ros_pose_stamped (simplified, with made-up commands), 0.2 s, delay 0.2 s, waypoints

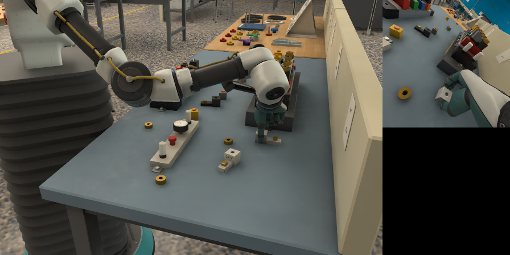R 511 -462 21, 0 1 -100, 65 76 0, 24, tips 15 27 124, 23 67 125, 7 67 125, -10 41 58, -21 40 53. Base. Camera 14 -1168 479, 33 83 -46, 93 -38 -1
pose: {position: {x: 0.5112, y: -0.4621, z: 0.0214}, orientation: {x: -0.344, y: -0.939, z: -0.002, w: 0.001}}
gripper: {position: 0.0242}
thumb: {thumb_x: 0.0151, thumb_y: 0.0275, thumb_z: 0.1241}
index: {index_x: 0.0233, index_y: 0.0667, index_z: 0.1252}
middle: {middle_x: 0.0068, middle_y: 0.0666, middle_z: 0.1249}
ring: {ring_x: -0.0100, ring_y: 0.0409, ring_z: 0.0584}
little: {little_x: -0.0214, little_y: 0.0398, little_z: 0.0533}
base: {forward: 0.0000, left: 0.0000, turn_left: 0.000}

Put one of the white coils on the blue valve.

pose: {position: {x: 0.5140, y: -0.4588, z: 0.0502}, orientation: {x: -0.344, y: -0.939, z: -0.002, w: 0.001}}
gripper: {position: 0.0102}
thumb: {thumb_x: 0.0181, thumb_y: 0.0551, thumb_z: 0.1141}
index: {index_x: 0.0217, index_y: 0.0518, index_z: 0.1203}
middle: {middle_x: 0.0055, middle_y: 0.0529, middle_z: 0.1191}
ring: {ring_x: -0.0100, ring_y: 0.0411, ring_z: 0.0570}
little: {little_x: -0.0216, little_y: 0.0413, little_z: 0.0506}
base: {forward: 0.0001, left: 0.0000, turn_left: 0.000}
